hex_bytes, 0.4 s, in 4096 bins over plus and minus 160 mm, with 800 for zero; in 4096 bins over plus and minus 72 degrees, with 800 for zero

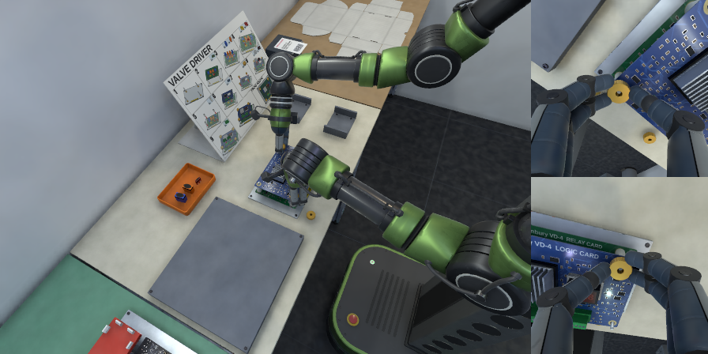R 14 718 633, 1 100 0, 15 0 99, 15, tips 0 -17 145, 12 14 146, -12 16 146. L 44 719 454, 0 100 -2, -20 2 98, 16, tips 0 18 145, 12 -14 145, -12 -15 146. Base. Camera 766, -4 81 58, 100 5 0

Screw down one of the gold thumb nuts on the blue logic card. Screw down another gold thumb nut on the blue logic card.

80F8068068027F9CBFFF880084F7D98007BE7E38007BF7F07F27F78047FA809D2FFED8007EF7F9800800800800800800800800800
